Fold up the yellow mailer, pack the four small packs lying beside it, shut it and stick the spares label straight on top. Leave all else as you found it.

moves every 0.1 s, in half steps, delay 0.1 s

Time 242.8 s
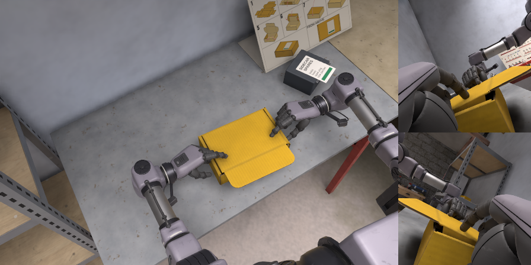C559 R544741389438569462429431489049t515503625i524589626m505543574r489540566l473538559e616704340 L492741364568569523445569453048t515497624i524410626m505456574r489460566l473462559e484702279

R484502482 L524500503
R483502479500502500500i500500501 L528500504
R485498494503502496500 L528502502500494502500
R490496515505502491500 L533504496500484500500i500500499m500500501
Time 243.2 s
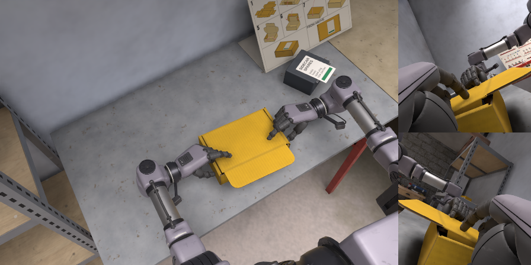C559 R541741386438569463429431489050t515502624i524590626m505543573r489540566l473538559e615706336 L496741365568570523445569453051t514500624i524411626m505457573r489460566l473462559e487704277

R496496532506502487500i500500499 L537504495500476498500t501496501i500499500
R493494537506504485500t500505500 L537504495500472498500m500500502
R493494539506504489500t501507500 L535504497500472498500t502495501
R493496539t501509501 L537504497502472498500t502494501m500500502
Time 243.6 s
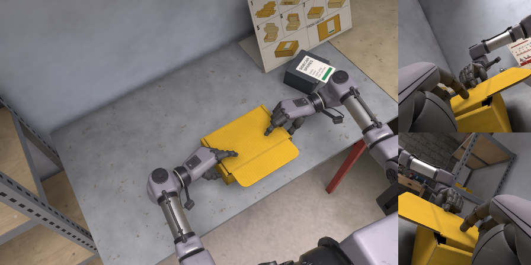C559 R541741391444576467423438488054t514497624i524590626m505543573r489540566l473538559e613704340 L501741364564570532452568445052t514500624i524410626m505457573r489460566l473462559e491708268

R495498540500504498500t502509501m500500501 L536504499502472498500
R495498540500504500500t503510501 L538504499500472498500t502494501
R501500538t504511501 L525504493500478498500t502493501
R512500534t505512501 L502504482503488496500m500500502
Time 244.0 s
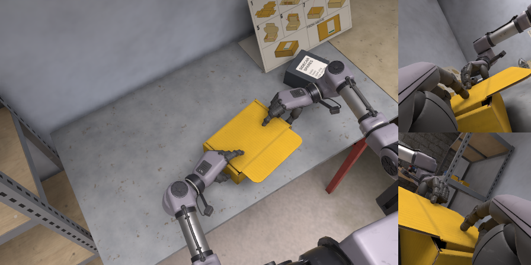C559 R540740401446578469421440488054t512498624i524590625m505543575r489540566l473538559e610699349 L507741364555571544464568436051t514499624i524410626m505457574r489460566l473462559e502711255

R517500526t505512501 L487506480m500500502
Rt502506500 L488506486
Rt499497500 L497502495t500502500i500502500m500500499
Rt498493500 Lt499504499i500503500
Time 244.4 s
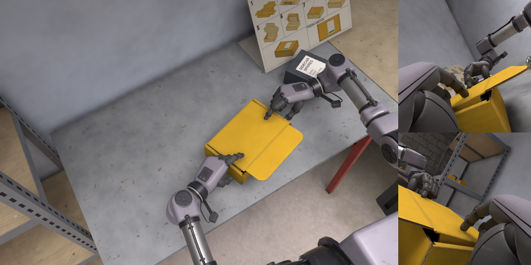C559 R542740405445578469421440489042t517510625i524590625m505543575r489540566l473538559e611696352 L506742361555569547467569436046t516493625i525408626m505456576r489460566l473462559e500710252

Li500504500
L494486497t499507499i500498500
L489460494t500509500i501493500
L482430500500502500500t500510500i501491500
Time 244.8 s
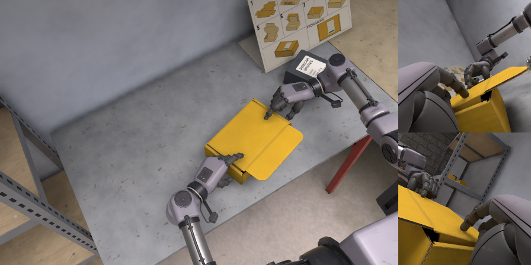C559 R542740405445578469421440489049t515503625i524591625m505543575r489540566l473538559e611696352 L505740361555569547467569436052t515500624i525408626m505456575r489460566l473462559e499710251

L478408511t500506500
R500502502 L481418524492498499500
L488454529480492499500
Ri500499501 L494486529470488496500
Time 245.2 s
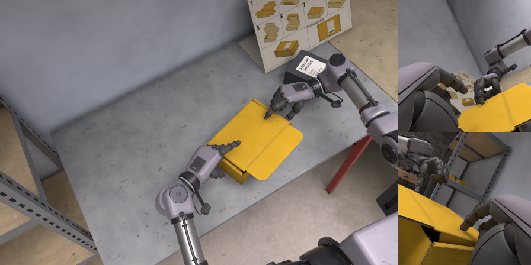C559 R542740405445578469421440489049t515503625i524591625m505543575r489540566l473538559e611696352 L501725363555570545467568435064t515508624i525400625m505456575r489460566l473462559e494709251

Ri500498501 L496498532466484495500
R500500500 L494502531466484497500
L496502532464484497500
L496504530464484497500
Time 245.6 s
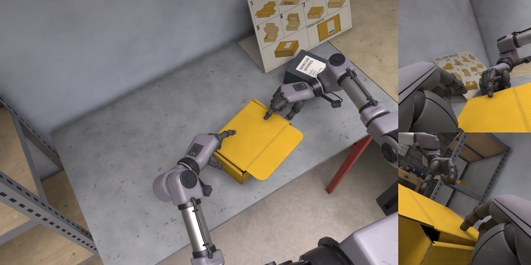C559 R542740405445578469421440489049t515503625i524591626m505543575r489540566l473538559e611696352 L500724369552579532477550416064t515508624i525400626m505456575r489460566l473462559e501711263

Ri500497500 L496504532464484497500
L496502532464484497500
L496502532464484497500
L496504532464484499500
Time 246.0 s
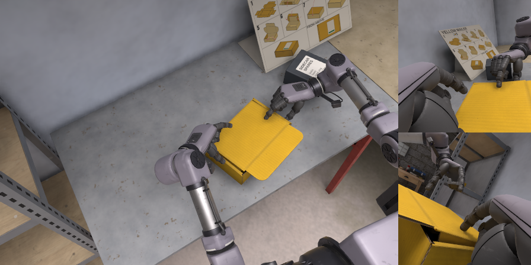C559 R542740405445578469421440489049t515503625i524590626m505543575r489540566l473538559e611696352 L499724375552584517489526404064t515508624i525400626m505456575r489460566l473462559e507710277

Ri500497500 L494504531464486499500
L494502531466486497500
L494504531466484497500
Ri500497500 L496506530464484497500
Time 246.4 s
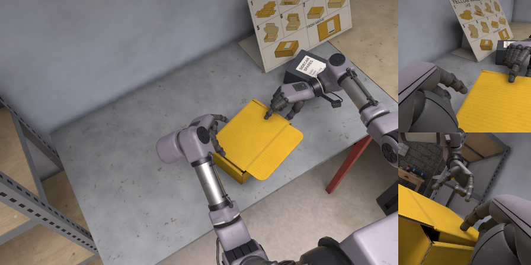C559 R542740405445578469421440489049t515503625i524590626m505543575r489540566l473538559e611696352 L498725380553585503498504400064t515508624i525400626m505456575r489460566l473462559e509707288

L496504532464486497500
L498508532468486498500
L503514535472488500500
L518524535480492499500
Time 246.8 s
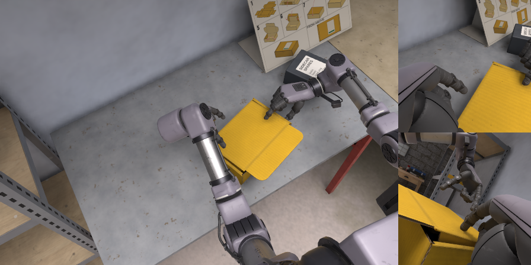C559 R542740405445578469421440489049t515503625i524590626m505543575r489540566l473538559e611696352 L497727387556582486510477403064t515508624i525400626m505456575r489460566l473462559e511700303

Ri500497500 L528534534
L527544526
Ri500497500 L516546512
L506538503
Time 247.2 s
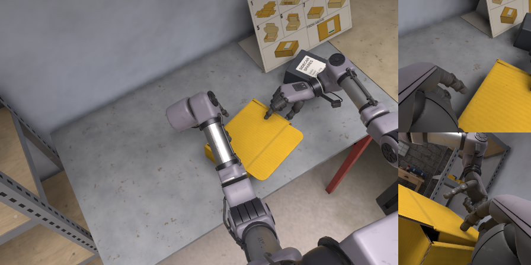C559 R542740405445578469421440489049t515503625i524590625m505543575r489540566l473538559e611696352 L501733393557580482512470405064t515508624i525400626m505456575r489460566l473462559e514698308

hold
hold
hold
hold
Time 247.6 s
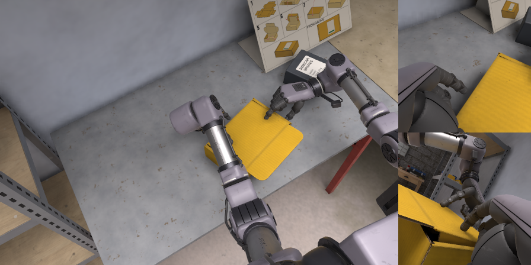C559 R542740405445578469421440489049t515503625i524590625m505543575r489540566l473538559e611696352 L502738393556581482512471405064t515508624i525400626m505456575r489460566l473462559e514698307

R508490501500502500500t500496500i500500501 L507504493506500501500
R516478502t500493500i501505501 L512506485514502504500
R526460502t500490500i501510501 L514508484514502504500
R530442500t500490499i501512499 L510508487510502501500
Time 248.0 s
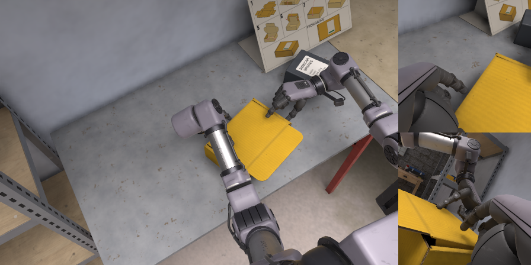C559 R545736406445578470421440490059t515496625i525596627m505543575r489540566l473538559e614698351 L503738391555583487511477403065t516508624i525400626m505456575r489460566l473462559e517701303

R535424495498500500500t500492498i501509498 L505504493506500501500
R536420489496502497500 L503506494
R528448473487510490500
R514482459478516485500 Lt498498500
